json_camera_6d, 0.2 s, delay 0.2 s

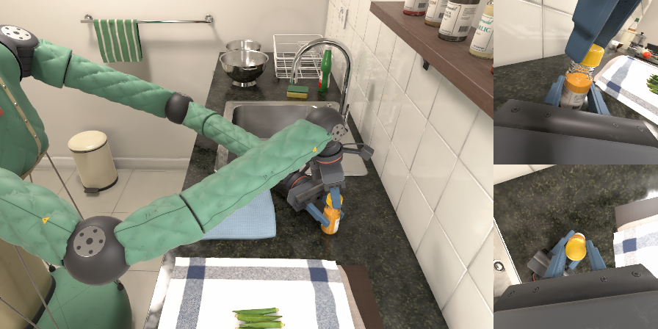R 221 82 859, 26 78 57, -3 59 -80, 38. L 224 140 898, 55 61 -56, -83 33 -45, 42. Camera 1603, -1 -81 -59
{"right": {"position": [0.221, 0.082, 0.859], "rotation": [0.965, -0.194, -0.174, -0.026, 0.593, -0.805], "gripper": 0.038}, "left": {"position": [0.224, 0.140, 0.898], "rotation": [0.088, -0.715, -0.694, -0.828, 0.335, -0.450], "gripper": 0.042}}

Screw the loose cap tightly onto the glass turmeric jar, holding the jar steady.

{"right": {"position": [0.221, 0.086, 0.862], "rotation": [0.965, -0.195, -0.174, -0.025, 0.593, -0.805], "gripper": 0.000}, "left": {"position": [0.223, 0.142, 0.900], "rotation": [0.092, -0.712, -0.696, -0.828, 0.334, -0.451], "gripper": 0.032}}
